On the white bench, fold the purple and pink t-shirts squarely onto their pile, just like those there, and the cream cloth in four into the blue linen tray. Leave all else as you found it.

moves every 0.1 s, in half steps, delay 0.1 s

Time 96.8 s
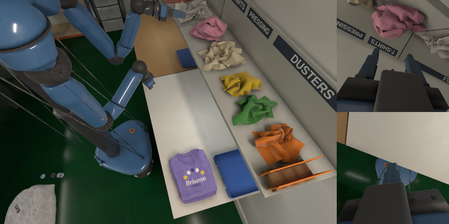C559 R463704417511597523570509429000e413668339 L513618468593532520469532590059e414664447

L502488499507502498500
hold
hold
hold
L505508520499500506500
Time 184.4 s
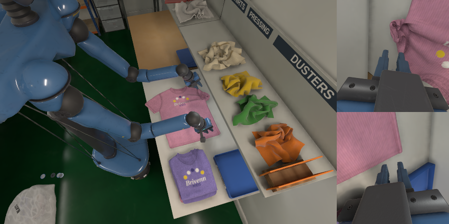C559 R553729352552585511583447517022e444696336 L545726435556582512421558479021e431691434

R426496482496500517500 L415468536502504509500
R428498482496500517511 L419466529500502510511
R428500482495500519500 L420466523500502510500
R428502484495500519506 L420466523500500510507
R428502484498500518500 L419466521498498510500
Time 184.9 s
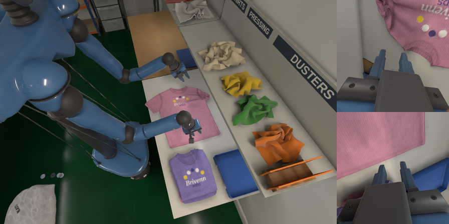C559 R530726347536593507591463519033e435700335 L519715446550586510416551482032e418698438

R426502484498500518505 L419466519498500510505
R430500485496498517500 L424468514498500508500
R437500486496498516500 L433472512498500508503
R451502488497500514500 L449480508
R467502492498500510500 L464486505500498506500
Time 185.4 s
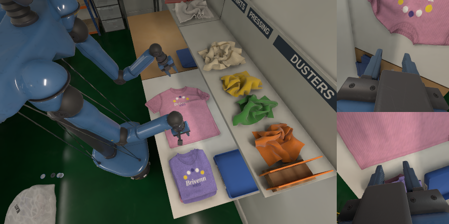C559 R511726343522598505595478521044e426703333 L498706451543590509412544482046e409701439

R483502496 L483492504
R494500499500500502503 L496498501500500502500
R500500500
hold
hold
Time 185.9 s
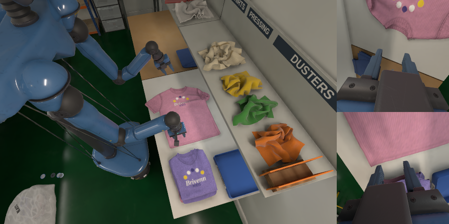C559 R506727342517598504596482521047e424703333 L493704451541591509411542481046e408702440

hold
R500500500 L500500500
Re496494499 Le494496499
R500502500e492486498 L500502502e488488499
Re490478500 Le482482498
Re488474499 Le480476497
Re486468499 Le478472497
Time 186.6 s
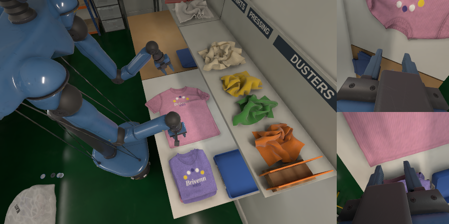C559 R507727342517598504596483521047e423700333 L493704452541591509411542481046e406699440

Re486466499 L500500498e476468496
Re486464499 Le476468496
Re488466499 L500500500e478468497
R500498500e490468500 Le480470497
Re492472500 Le484474498
